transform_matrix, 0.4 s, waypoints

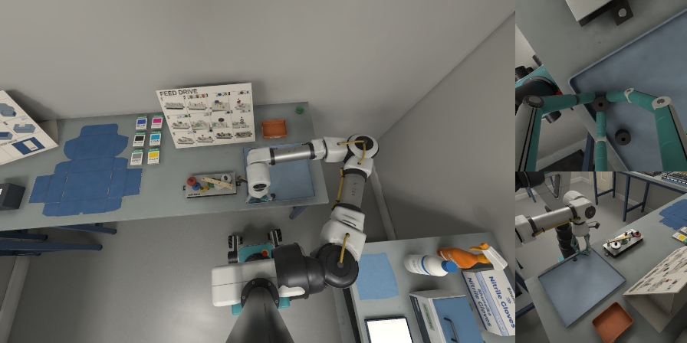R 347 -43 818, 0 0 -100, 48 -88 0, 20, tips 0 -16 198, 14 7 199, -15 9 199. Base. Camera 108 -13 1789, 36 -4 -93, -12 -99 0
matrix: 0.875 0.484 -0.001 0.347 0.484 -0.875 0.002 -0.043 0.000 -0.002 -1.000 0.818; gripper: 0.020; thumb: 0.000 -0.016 0.198; index: 0.014 0.007 0.199; middle: -0.015 0.009 0.199
base: 0.000 0.000 0.000

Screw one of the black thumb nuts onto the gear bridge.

matrix: 0.871 0.492 -0.001 0.351 0.492 -0.871 0.004 -0.035 0.001 -0.004 -1.000 0.867; gripper: 0.005; thumb: 0.000 -0.007 0.195; index: 0.001 0.001 0.194; middle: -0.001 0.002 0.194
